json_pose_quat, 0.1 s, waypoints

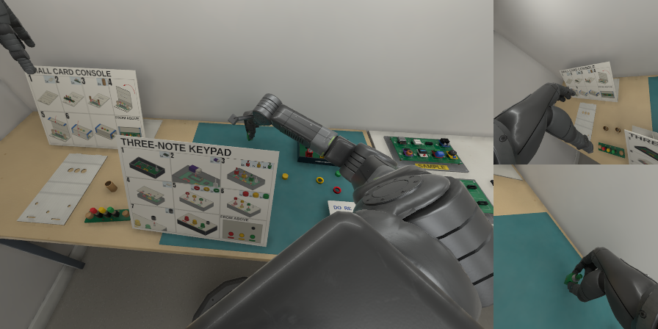R 533 -397 64, 1 0 -100, 96 -29 1, 5, tips 15 33 124, 16 61 125, 7 44 65, -10 41 58, -21 40 53. L 602 59 467, 0 0 -100, -100 0 0, 96, tips 15 12 123, 21 -106 124, 4 -106 125, -13 -107 122, -28 -104 102. Base. Head -35 52. Camera 57 -45 643, 49 -35 -80, -57 -82 0
{"right": {"position": [0.533, -0.397, 0.064], "rotation": [0.005, 0.803, 0.596, 0.005], "gripper": 0.005, "thumb": [0.015, 0.033, 0.124], "index": [0.016, 0.061, 0.125], "middle": [0.007, 0.044, 0.065], "ring": [-0.010, 0.041, 0.058], "little": [-0.021, 0.040, 0.053]}, "left": {"position": [0.602, 0.059, 0.467], "rotation": [0.002, -0.707, 0.707, 0.000], "gripper": 0.096, "thumb": [0.015, 0.012, 0.123], "index": [0.021, -0.106, 0.124], "middle": [0.004, -0.106, 0.125], "ring": [-0.013, -0.107, 0.122], "little": [-0.028, -0.104, 0.102]}, "base": [0.000, 0.000, 0.000], "head": [-0.612, 0.912]}

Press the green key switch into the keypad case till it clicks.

{"right": {"position": [0.520, -0.426, 0.066], "rotation": [0.004, 0.849, 0.528, 0.004], "gripper": 0.000, "thumb": [0.020, 0.062, 0.111], "index": [0.021, 0.034, 0.112], "middle": [0.007, 0.045, 0.064], "ring": [-0.010, 0.041, 0.057], "little": [-0.021, 0.041, 0.051]}, "left": {"position": [0.603, 0.059, 0.467], "rotation": [0.000, -0.707, 0.707, 0.001]}, "head": [-0.609, 0.912]}
